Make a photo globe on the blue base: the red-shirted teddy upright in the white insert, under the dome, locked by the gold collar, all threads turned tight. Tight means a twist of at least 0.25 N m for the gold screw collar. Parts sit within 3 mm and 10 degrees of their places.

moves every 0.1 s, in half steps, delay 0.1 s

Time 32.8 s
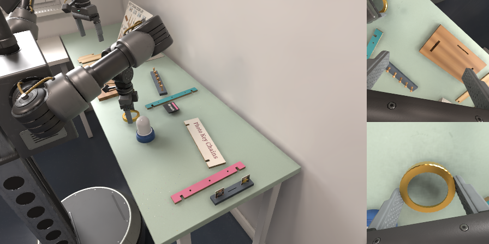C538 R436673479500600501494499600074e476571445 L402598518500600500420500559110e350525557

R524398463498472501500
R537410442499470502500
R548428425500470500500
R556446413500470500500
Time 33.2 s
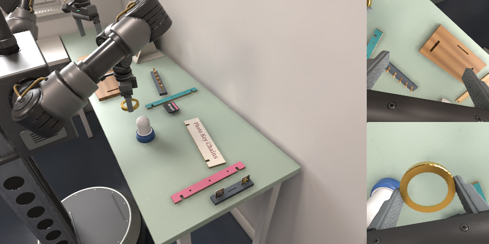C538 R440654472500600500476500597074e478555432 L402598518500600500420500559110e350525557

R559462409498470499500e532468389
R552486418498472499500e529486404
R541504433498476499500
R527520458498480499500
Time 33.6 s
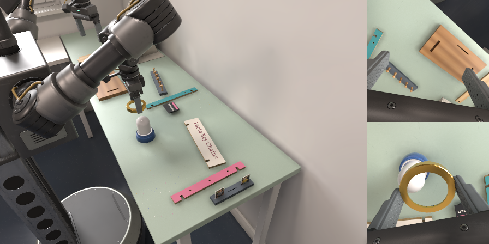C538 R450646455500600501456499590074e484549411 L402598518500600500420500559110e350525557

R515526479498484499500
R506518495
R500508500
hold
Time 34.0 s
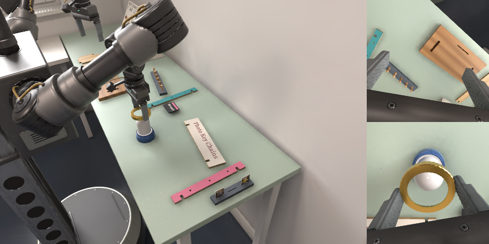C538 R454650449500600500447500585074e488552406 L402598518500600500420500559110e350525557

hold
hold
R500518500
R499538502
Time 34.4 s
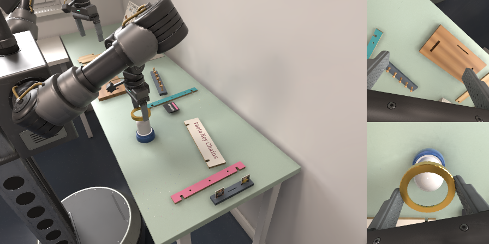C538 R454650449500600500447500585074e488553406 L402598518500600500420500559110e350525557

R499558502
R500566500
R500568500
R501560498e513548521
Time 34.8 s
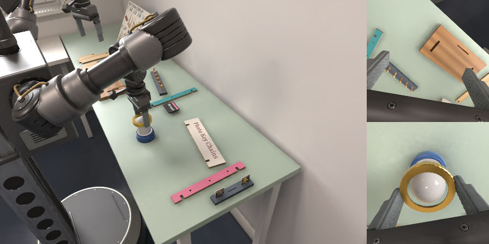C538 R454660450500600500447500585074e490561411 L402598518500600500420500559110e350525557

R500546500e508536515
R498532499e505524510
R498522499
R500516500
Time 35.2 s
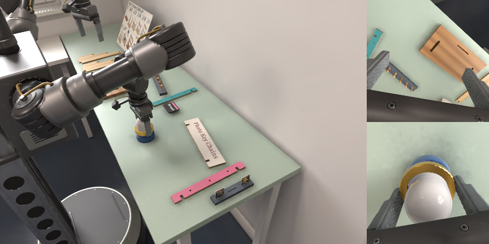C538 R454670450500600500447500585074e492569414 L402598518500600500420500559110e350525557

R500516500
R500518500
R500512500
hold
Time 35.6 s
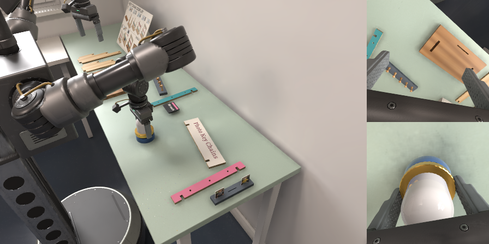C538 R454672450500600500447500585075e493571415 L402598518500600500420500559110e350525557

hold
hold
R500510500500522500500 L509506497494498500490
R500510500500550500500 L517512493489496501500
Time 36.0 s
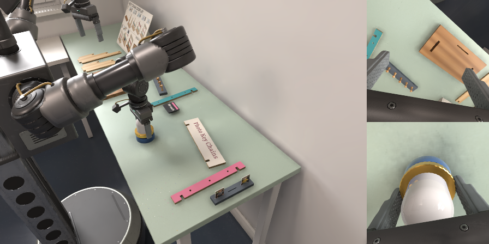C538 R454672450500600500448500585074e493571415 L402598518500600500420500559110e350525557

R502510501500580500500 L524520489485494502500
R502510501500602500500e501504502 L529524488481494500500
R499510502500612500500e500506506 L532526485479492502500
R501510502500616500500e501504504 L534530483476490503500
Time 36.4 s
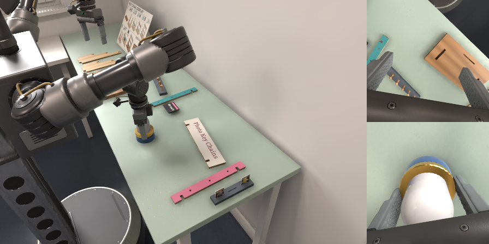C538 R454672449500600500501500600074e493571415 L406602516499599489417506556100e354530561

R501510502502616501500e502506501 L540534479474490504500
R502510501502616501500e499504502 L544536478472490504500
R502510501500616500500e501506502 L545536476470490503500
R501510502500618500500e501508504 L547538475467490505500
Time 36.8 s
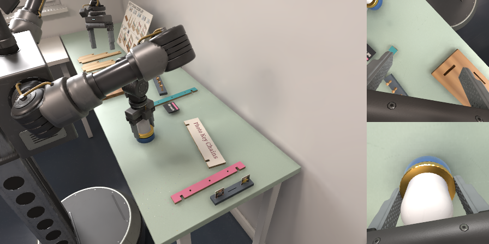C538 R454672449500600500570500571074e492571415 L414608511498596472413512549100e360538566

R501510502500618500500e501508502 L548540473467488507500
R501510502500618500500e501506502 L551542472464488508500
R502510501500618500500e501506502 L552542472464488508500
R504510501500618500500e501508502 L553544470462488507500
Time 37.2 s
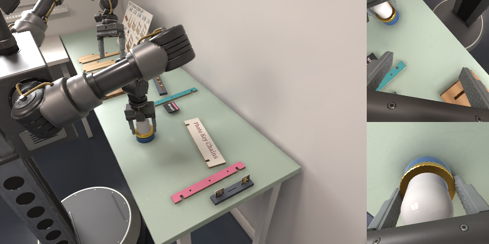C538 R454672449500600500600500501074e492571415 L423616506496587450409518538100e367551572

R504510501500616500500e501508502 L554544468464488510500
R504510501500616500500e499504504 L554544468464490510500
R504510501500618500500 L554544466463490512500
R504510501500618500500 L552546466461490511500
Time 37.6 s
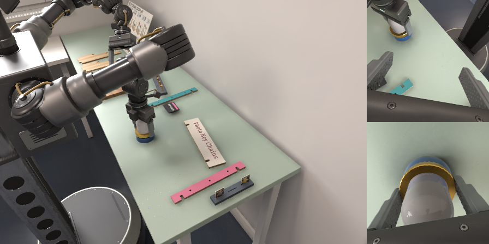C538 R454672450500600500579500438074e492570415 L432624500495574433406520528100e375566577

R504510499500618500500 L550546465462490514500
R502510499500618500500e501508502 L548544467462492514500
R502510499500618500500e498502506 L546542466464492514500
R502510499500616500500 L544540465465492512500
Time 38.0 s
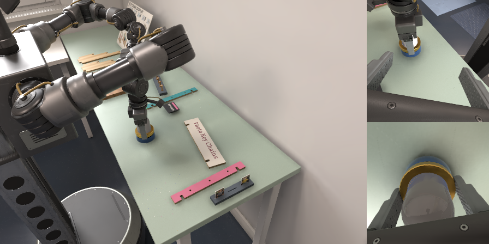C538 R454672450500600500502500400074e492570415 L443633493494551414403516517100e383584577

R502510499500618500500 L541540462467494513500
R503510497500618500500 L538538464467494513500
R503510497500618500500e499506504 L535536462469496511500
R503510497498618499500e498502506 L528536465469496511500
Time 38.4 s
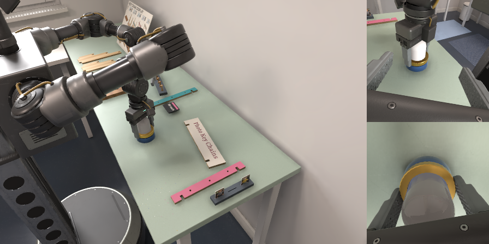C538 R454672450500600500439500421074e492570415 L449640487494533406401511510100e389601574

R501510496498616499500e501504504 L523532465472498510500
R501510496500614500500e501508502 L521530467476498511500
R501510496500602500500e501508502 L516524467478498510500
R501510496499586502500e499506502 L509522469481498509500
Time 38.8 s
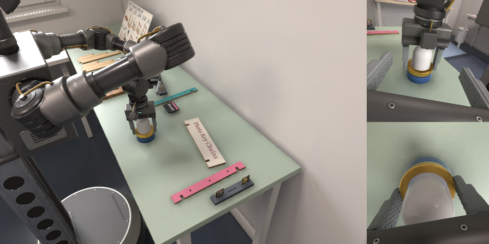C538 R454672450500600500400500496074e492570415 L455647479493512401400504507100e393617569

R501506496499552502500e500504500 L504518474483498507500
R501502498 L505514478486498506500
L502510486
R499502498500502500500
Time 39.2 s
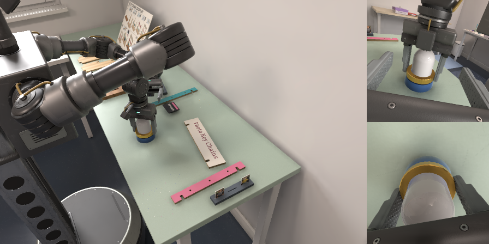C538 R454672450500600500403500526074e492569415 L455650474494501400400500506100e394627564

hold
hold
R501502498
R501490498
R501470498
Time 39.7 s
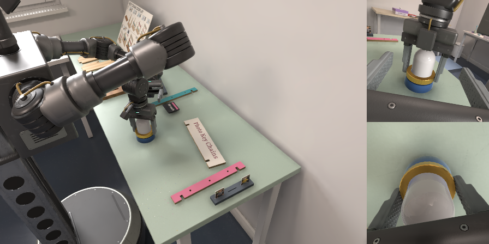C538 R454672450500600500404500527074e492569416 L455651474494500400400500506100e394628564

R500440500500488500500
R498410499500468500500
R498396499500440500500
R498402499500412500500e473422458
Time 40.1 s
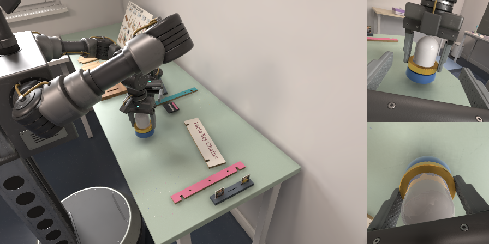C538 R454662450500600500402500518074e490561412 L456651474494500400400500506100e394628564

R500422500498394499500e476440468
R500444500498386499500e484460476
R501466502500384500500e490478486
R502484501500384500500e498492493
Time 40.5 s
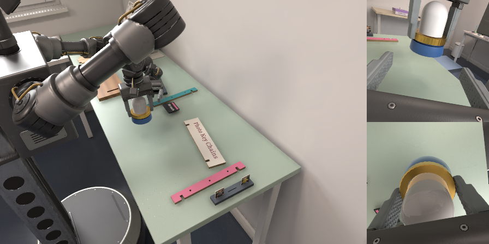C538 R454647449500600500407500463074e486549405 L455651474494500400400500506100e394628564

R500496500500384500500e501500498
R500500500500384500500
R500500500500384500500
R500498500500386500500e500500500
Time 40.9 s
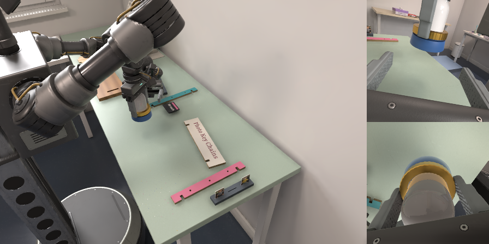C538 R454645450500600500470500405074e486548404 L455651474494500400400500506100e394628564

R498498499500384500500
R498498499500384500500
R500500500502384501500e501502496
R500500500500384500500
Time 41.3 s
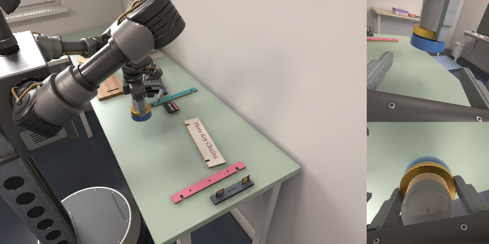C538 R454644450500600500545500411074e486549404 L455651474494500400400500506100e394628564

R500498500500384500500
R500498500500382500500
R500498500502384501500e501502496 L499500496
R500500500502384501500 L500500487
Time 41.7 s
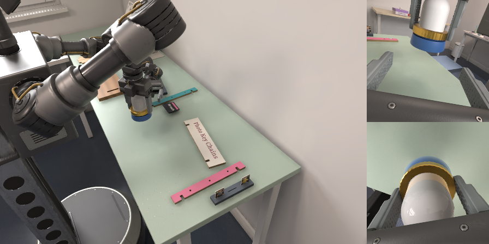C538 R454645450500600500595500469074e487550404 L455651474494500400400500506100e394628564

R498498499500386500500 L499500477
R498498499500386500500 L497500468
R499498502500384500500e499500502 L496498457
R500500500500384500500 L496500446
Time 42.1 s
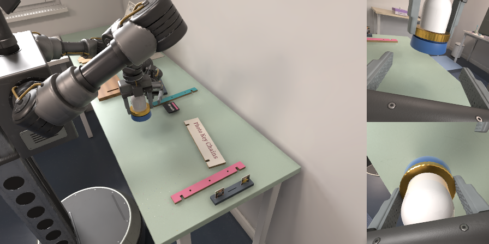C538 R454644450500600500589500545074e487550404 L455651470494500400400500506100e395629563

R500498500500384500500 L495500436
R501498498500384500500e501502498 L494500429
R500498500500384500500 L496498430500500500492
R500500500500384500500 L495500434
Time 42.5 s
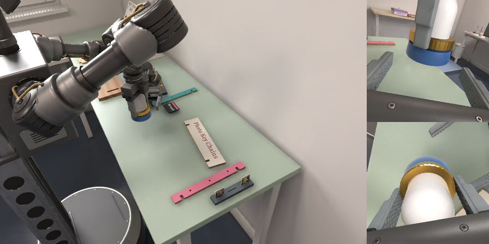C538 R454645450500600500532500595074e487551404 L455651459494500400400500506100e398632558

R498498499500394500500e500502500 L497500449
R498498499500410500500 L498500464
R498498499500434500500 L498498479
R500500500500458500500
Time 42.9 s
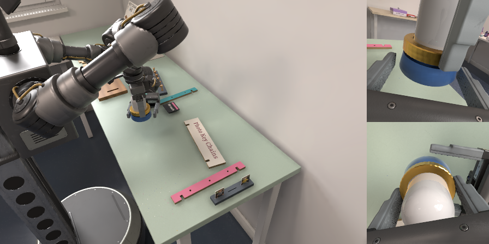C538 R454645450500600500462500592074e488551404 L454651448494500400400500506092e401634553

R500500500500478500500 L499500498500500500492
hold
R500498500500498500500 L500500500500500500492
hold
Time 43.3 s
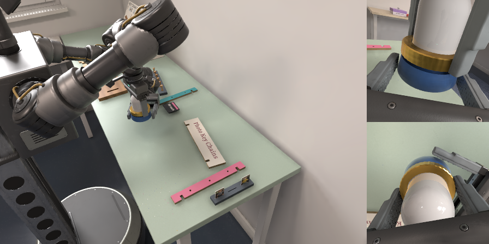C538 R454645450500600500444500583074e488552404 L454651447494500400400500506084e402635553

L500500500500500500492
hold
L500500500500500500492
hold
hold
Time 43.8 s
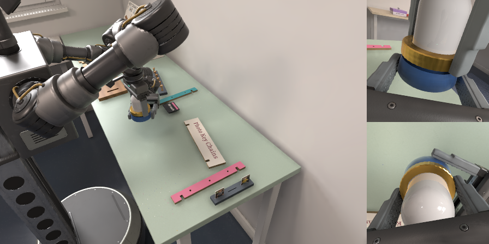C538 R454645450500600500444500583074e488552404 L454651446494500400400500506079e402635553

hold
R498498499500526500504e496494501
R498498499500556500500
R498498499500588500500
R499498502500606500500e498494499
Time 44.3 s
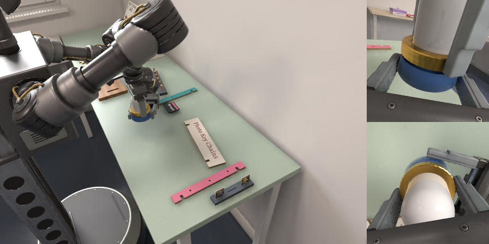C538 R454645450500600500459500591074e488551404 L454651446494500400400500506079e402635553

R499498502500616500500
R499498502500618500500
R498498499500618500500e498496499
R500498500502618501500
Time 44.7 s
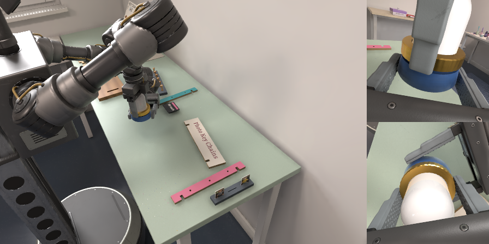C538 R454645450500600499541501591074e487551404 L454651447494500400400500506079e402635553

R500498500502620499500e496492499
R499498502501620498500
R499498502500618500500 L498500499
R499498502500618500500e496496499
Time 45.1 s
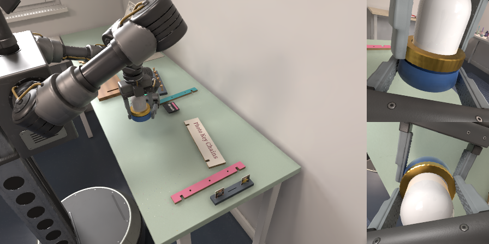C538 R454645449500600500594500534074e487550404 L454651447494500400400500506079e402634553

R500498500501618498500
R500498500501620498500
R500498500501620498500e496492501
R502498501501620498500
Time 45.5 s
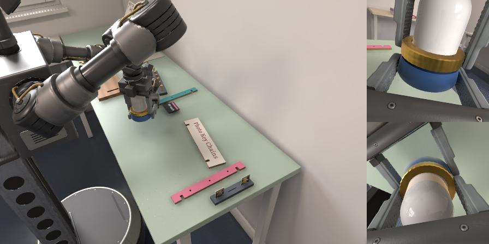C538 R454645450500600500590500457074e487550404 L454651447494500400400500506079e402635553

R502498501501618498500
R502498501501620498500e496494501
R502498501501618498500
R502498501501618498500
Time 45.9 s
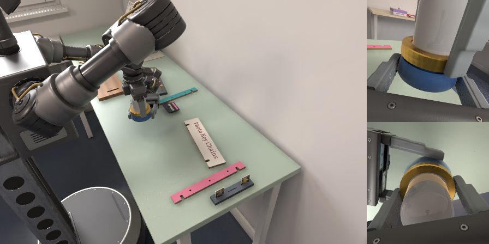C538 R454645450500600500531500405074e486549404 L454651447494500400400500506079e402635553

R502498501500618500500e496494501
R502498501500620500500
R502498499498620499500
R501498498499620498500e498496501
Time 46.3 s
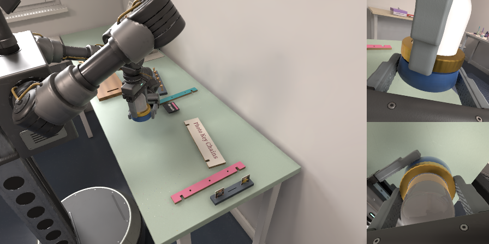C538 R454645450499600500454500411074e486548404 L454651447494500400400500506079e402635553

R501498498499620498500
R500498500500620500500e494492500
R502498501500620500500
R502498501500616500500
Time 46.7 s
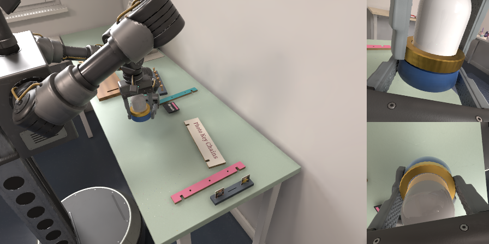C538 R454645450499600500404499471074e486548404 L454651447494500400400500506079e402635553

R501498498500604500500
R501498498500586500500e494494498
R501498498500554500500
hold
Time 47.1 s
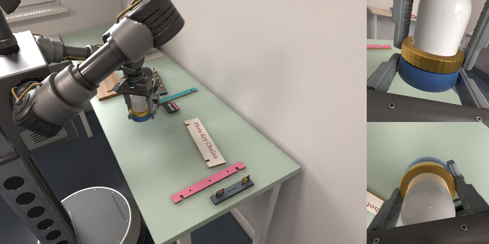C538 R454645450499600500406499535074e485548404 L454651446494500400400500506079e402635553

hold
hold
R500500500501500498510
hold
R500498500
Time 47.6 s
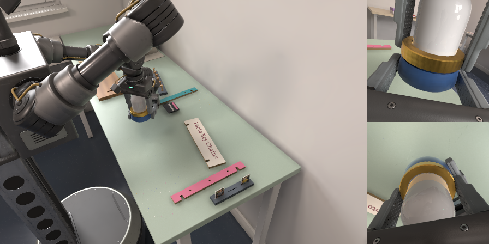C538 R454645450500600500408500540074e485547404 L454651447494500400400500506079e402635553

hold
hold
hold
R498500499500488500500
R498500499500466500500
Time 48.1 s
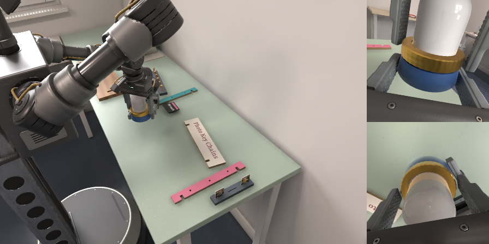C538 R454645450500600500408500540084e485547404 L454651447494500400400500506079e402635553

R500500500498436499500
R500500500498408499500
R500500500500392500500e502502501
R500500500500386500500
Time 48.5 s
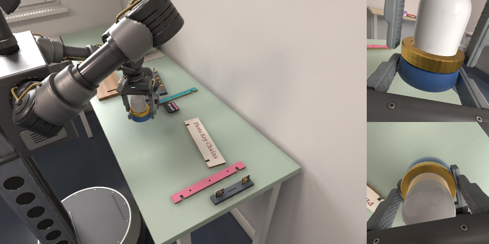C538 R454645450500600500400500503084e485548404 L454651447494500400400500506079e402635553

R500500500500384500500
R500500500500384500500e500502500
R500500500500384500500
R500498500500384500500
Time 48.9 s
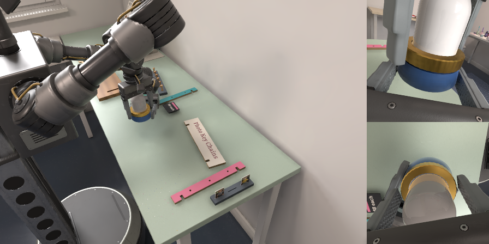C538 R454645450500600500427500431084e486548404 L454651447494500400400500506079e402635553

R498498499500392500500
R498500499500408500500e500500500
R500500500500432500500
R500500500500460500500
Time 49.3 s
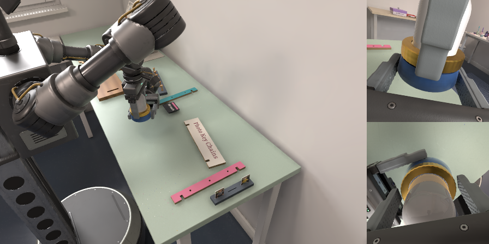C538 R454645450500600500490500400084e486549404 L454651447494500400400500506079e402635553

R500498500500480500500
hold
R500500500
hold
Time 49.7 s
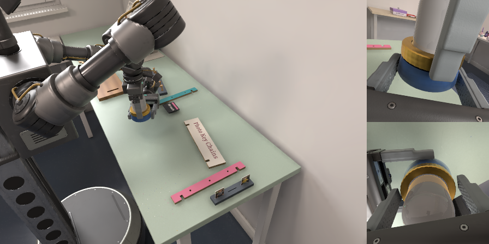C538 R454645450500600500510500400084e486549404 L454651447494500400400500506079e402635553

R500500500500500500494
hold
R498500499
R498500499500500500494
hold
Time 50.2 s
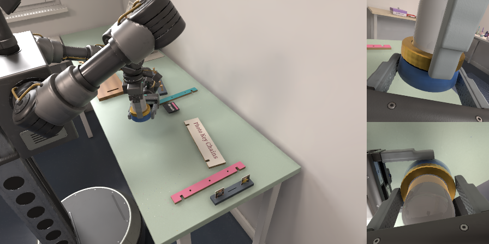C538 R454645450500600500510500400078e486549404 L454651447494500400400500506079e402635553

R500500500500500500494
hold
R500500500500500500494
R500500500500512500500
R500500500500534500500
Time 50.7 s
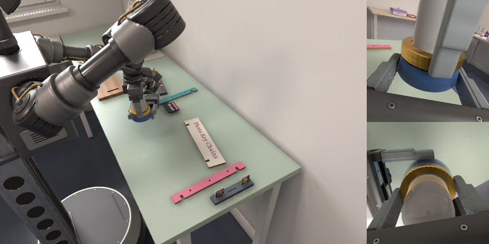C538 R454645450500600500509500400075e486549404 L454651447494500400400500506079e402635553

R500500500500562500500
R500500500500584500500e498494501
R500500500501596498500
R498500499501600498500
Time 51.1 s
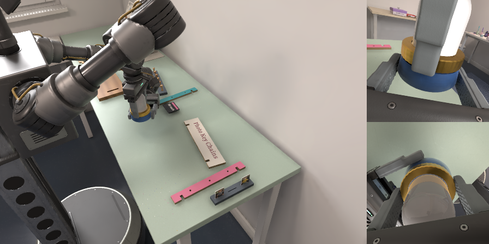C538 R454645450500600500474499403075e486549404 L454651447494500400400500506079e402635553

R498500501500602500500
R499500502500602500500e496496499
R499500502500598500500
R500500500501588498500
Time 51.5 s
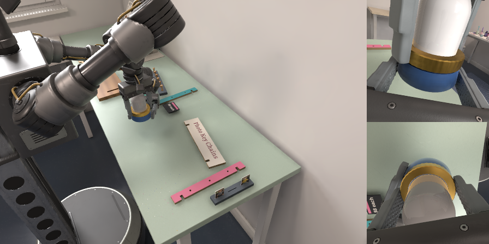C538 R454645450499600499415499448075e486548404 L454651447494500400400500506079e402635553

R500498500501576498500
R502500501501566498500
R502500501500556500500e498494501
R502500501500550500500
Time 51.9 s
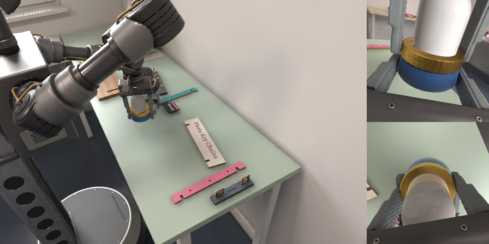C538 R454645450500600500400500492076e485548404 L454651447492500400400500508079e402634552

R502500501500538500504
hold
hold
R500500500501502498504
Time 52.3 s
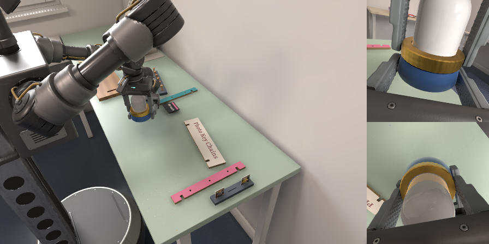C538 R454645450499600500401499512075e485547404 L454651447493500400400500507078e402634552

R500498500
hold
hold
hold
R500500500500502500510
